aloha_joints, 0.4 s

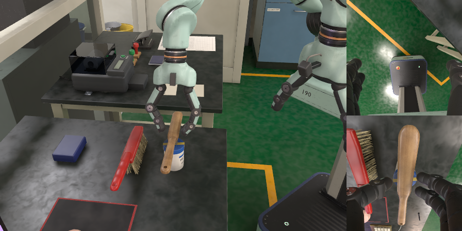R joints 27 38 27 95 -48 50 -133, 670 -279 922, 20 20 -96, -71 70 0, 43, tips 0 -34 176, 15 32 178, -15 32 178. L joints -30 31 -2 99 -39 72 109, 531 32 1046, 0 0 -100, 0 -100 0, 152, tips 0 92 177, 15 -91 178, -15 -91 178. Torso joints 507. Camera 1115 310 1442, -50 -67 -55, -79 61 -1
[-0.516, 0.532, -0.031, 1.728, -0.685, 1.265, 1.896, 1.00, 0.000, 0.092, 0.177, 0.015, -0.091, 0.178, -0.015, -0.091, 0.178, 0.465, 0.661, 0.471, 1.654, -0.834, 0.870, -2.315, 0.29, 0.000, -0.034, 0.176, 0.015, 0.032, 0.178, -0.015, 0.032, 0.178, 0.507]

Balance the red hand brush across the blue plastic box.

[-0.516, 0.535, -0.031, 1.725, -0.685, 1.267, 1.895, 1.00, 0.000, 0.092, 0.177, 0.015, -0.091, 0.178, -0.015, -0.091, 0.178, 0.517, 0.683, 0.529, 1.489, -0.782, 0.972, -2.481, 0.34, 0.000, -0.038, 0.177, 0.015, 0.036, 0.178, -0.015, 0.036, 0.178, 0.507]
